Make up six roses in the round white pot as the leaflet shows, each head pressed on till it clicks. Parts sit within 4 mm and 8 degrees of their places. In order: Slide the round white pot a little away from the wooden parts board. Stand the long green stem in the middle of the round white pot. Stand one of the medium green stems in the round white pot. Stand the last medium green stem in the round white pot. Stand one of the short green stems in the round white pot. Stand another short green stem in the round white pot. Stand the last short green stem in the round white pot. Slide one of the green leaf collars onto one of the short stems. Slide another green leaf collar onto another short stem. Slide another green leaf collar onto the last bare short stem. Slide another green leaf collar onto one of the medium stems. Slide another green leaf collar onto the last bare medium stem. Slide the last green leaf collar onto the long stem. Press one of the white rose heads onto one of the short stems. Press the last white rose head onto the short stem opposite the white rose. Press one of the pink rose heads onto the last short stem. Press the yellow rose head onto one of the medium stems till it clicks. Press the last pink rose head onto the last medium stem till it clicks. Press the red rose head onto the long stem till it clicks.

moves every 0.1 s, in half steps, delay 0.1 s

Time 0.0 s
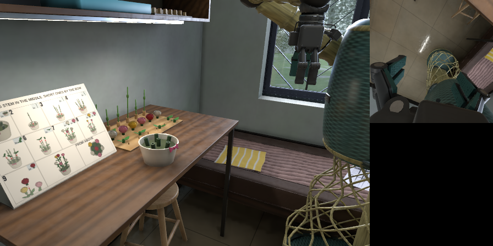C520 R585536441500600501522500597112e570468560

hold
B500500505
B500500514
B500500521
B500500517
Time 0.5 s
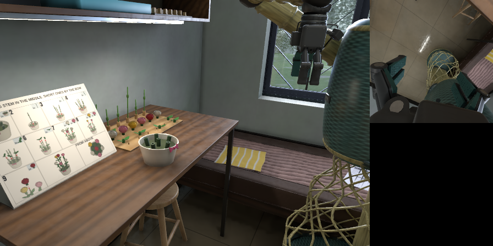C520 R587535439500600500520500598112e569468558

hold
B500500502
B500500503
B500500504
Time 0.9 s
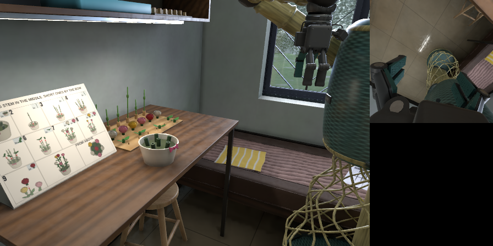C520 R588535437500600501517500598112e567468554

B500500506
B500500508
B500500509
B500500510
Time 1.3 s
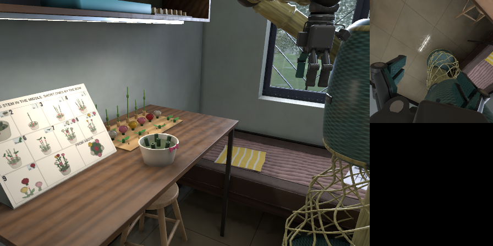C520 R589535435500600501515500599112e566468552

B500500511
B500500512
B500500514
B500500515
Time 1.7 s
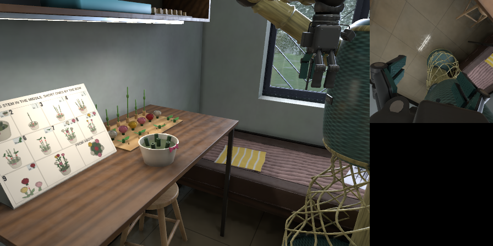C520 R591535431500600500511500599112e563468547

B500500516
B500500516
B500500517
B500500517
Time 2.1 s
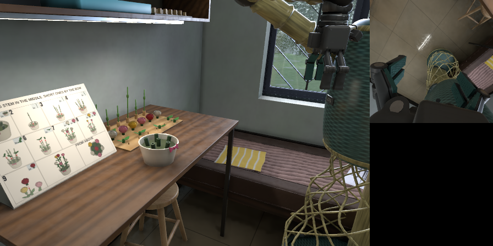C520 R593536427500600501507500600112e561468543

B500500518
B500500518
B500500518
B500500517
